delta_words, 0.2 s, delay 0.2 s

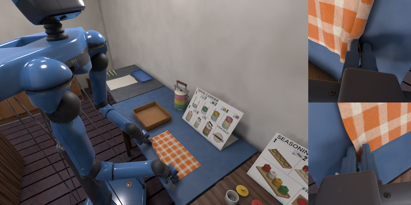R 70 909 521, 43 86 25, 74 -50 44, 11. L -95 909 800, 43 86 26, -75 51 -43, 8. Base. Camera 1749, -4 57 82, 100 6 0

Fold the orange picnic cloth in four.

R up 2 tipaway 0 open 15 L left 1 up 2 open 18 B500500500
